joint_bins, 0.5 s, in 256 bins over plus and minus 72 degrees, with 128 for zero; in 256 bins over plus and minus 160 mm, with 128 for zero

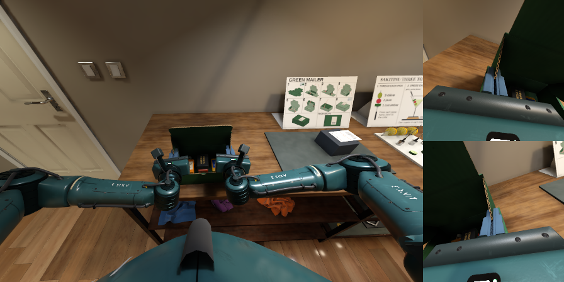R joints 63 33 -100 119 -18 -92 104, 506 -103 133, 97 -7 -24, -9 -99 -6, 2. L joints 65 35 -102 120 -17 -92 105, 505 111 132, 97 7 -24, 8 -100 5, 2. Torso joints 494. Base. Camera 113 -6 529, 75 -5 -66, -7 -100 0

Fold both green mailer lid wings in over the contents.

120 127 112 116 89 127 142 0 119 126 112 115 88 126 141 0 127 128 128 128
